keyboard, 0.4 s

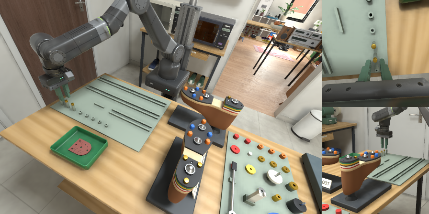R -367 464 516, 0 100 0, -42 0 -91, 20. Base. Camera 541, 10 66 74, 99 -15 0

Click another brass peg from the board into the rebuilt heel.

> f2
